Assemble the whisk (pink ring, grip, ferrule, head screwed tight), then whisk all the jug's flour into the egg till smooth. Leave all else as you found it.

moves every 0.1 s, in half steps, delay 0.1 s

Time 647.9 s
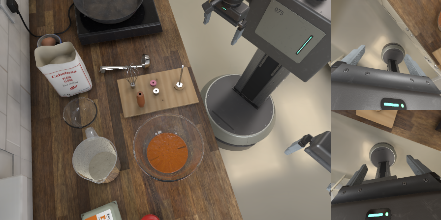C565 R552656393500600500431500572110e542574460 L593646278500600500431500572110e643586318

hold
R500494500 L500494500
R500480500e500482500 L500480500e498482501
R500464500e500464500 L501464502e500464500
R501452502e501454502 L501452502e497454503
R501448502e503454503 L502448499e495456504
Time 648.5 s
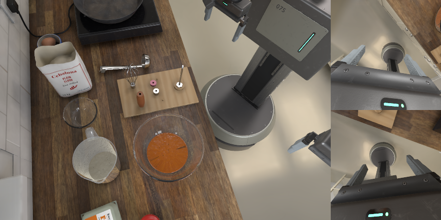C565 R552651393500600500431500572110e542571460 L593641278500600500431500572110e643582318

R500452500e503454501 L500450500e498456501
R500462500e497458497 L500462500e503456497
R500480500e494470496 L500480500e507468491
hold
hold
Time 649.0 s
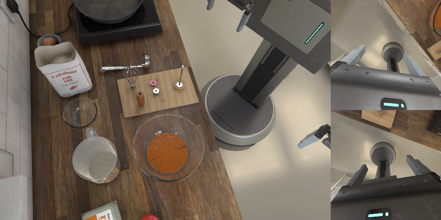C565 R552641393500600500431500572110e542559460 L593631278500600500431500572110e643571318

hold
R500498500
hold
L500498500 B505500500
B517500500
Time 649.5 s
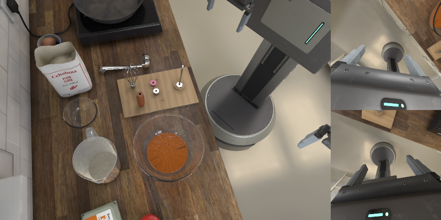C565 R552641393500600500431500572110e542559460 L593631278500600500431500572110e643571318

B532500500
B545500500
B552500500
B552500499
B547500499
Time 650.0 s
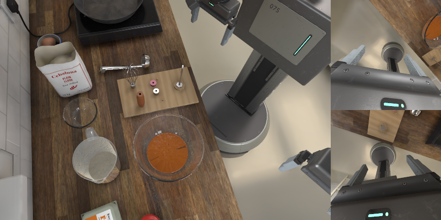C565 R539641380500600500431500572110e529559447 L580631265500600500431500572110e630571305

B535500500
B519500500
hold
hold
hold
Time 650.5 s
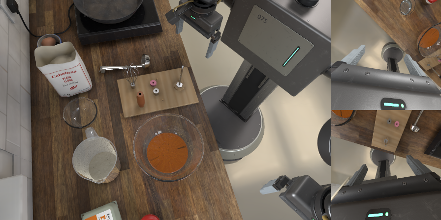C565 R527642369500600500431500572110e517559436 L568632254500600500431500572110e618571294

L500500500
hold
hold
hold
hold
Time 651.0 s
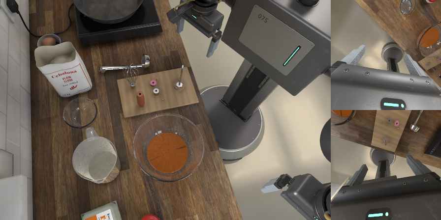C565 R528642370500600500431500572110e518559436 L568632255500600500431500572110e618571294

hold
hold
hold
hold
hold
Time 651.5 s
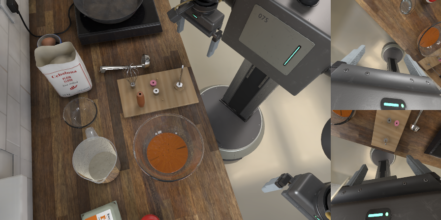C565 R528641370500600500431500572110e518559437 L569631255500600500431500572110e618571294

hold
hold
R489514498498526494460e458524501
R477526496493554488460e430540507
R469532497493564486460
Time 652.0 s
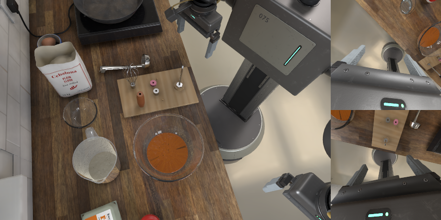C565 R527642370501600499436502577110e514561436 L569631255500600500431500572110e618571294

R469532497491566486500
R473530497491566486500
R475528496491564486500
R471528496493564486500
R468528495493564486460e465532526
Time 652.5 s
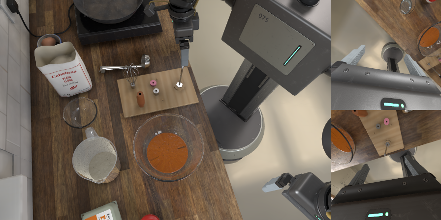C565 R519651369511598486498515599093e498572442 L569631255500600500431500572110e618571294

R468530495493566486460e470530528
R468530495491566486461
R469528497491564486500
R469528497493564486500
R467530497493566486500e480526520
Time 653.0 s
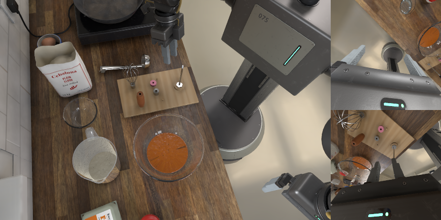C565 R511659367512595473552518584033e489581449 L569631255500600500431500572110e618571294

R469530497493564488500e483522517
R471532496491564488500e483524513
R471532496491564486500e485524510
R471534498493564486500e487520505
R474536499493566486500e487518499
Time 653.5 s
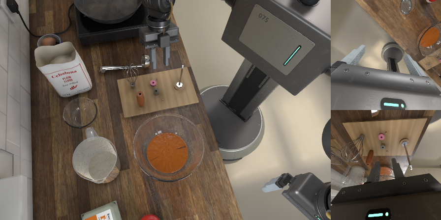C565 R502668366503592460594511532033e484588453 L569631255500600500431500572110e619571294

R478538498493566486500e490514489
R480538499493562488500e484520485
R489536500495546491500e479526482
R496532500495530493500
R498518501497514497500
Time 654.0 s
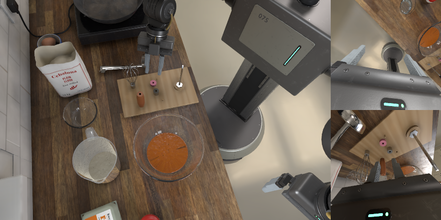C565 R497677366491590456599502484033e480594450 L569631255500600500431500572110e618571294

R500506500
hold
hold
hold
hold
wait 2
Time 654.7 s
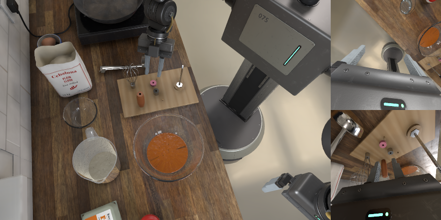C565 R497680366490589456597500478033e479595449 L569631255500600500431500572110e618571294

hold
R499518503
R497536503500502500500
R499548503
R501552502
R501552502
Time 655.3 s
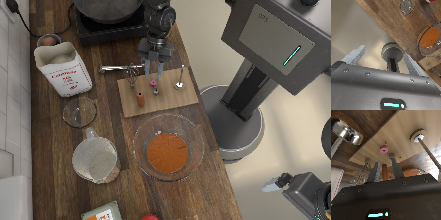C565 R496687366490589456597500477033e477599447 L569631255500600500431500572110e619571294

R500548500
R500536500
R500524500
hold
R500502500
